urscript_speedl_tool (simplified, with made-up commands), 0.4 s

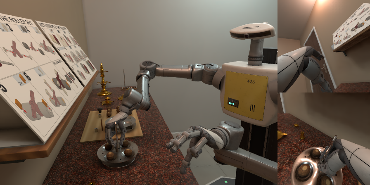R -125 478 828, 9 96 -27, -94 0 -34, 15, tips 16 34 134, 26 66 136, 7 65 135, -12 47 60. L 90 321 464, -76 46 -45, 27 87 42, 104, tips 9 10 133, 25 -111 135, 7 -113 136, -11 -44 71. Base. Camera 558, -1 27 96, 100 5 0

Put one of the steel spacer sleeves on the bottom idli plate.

right: speedl(in_tool([0.000, 0.000, 0.000, 0.00, 0.00, 0.00]), a=5)
right: rq_move(209)
right: set_thumb([0.000, -0.006, 0.002])
right: set_index([0.001, 0.008, 0.001])
right: set_middle([0.000, 0.008, 0.000])
right: set_ring([0.000, 0.000, 0.000])
left: speedl(in_tool([0.000, 0.000, 0.000, 0.00, 0.00, 0.00]), a=5)
left: rq_move(0)
left: set_thumb([0.000, 0.000, 0.000])
left: set_index([0.000, 0.000, 0.000])
left: set_middle([0.000, 0.000, 0.000])
left: set_ring([0.000, 0.000, 0.000])
set_base([0.000, 0.000, 0.000])
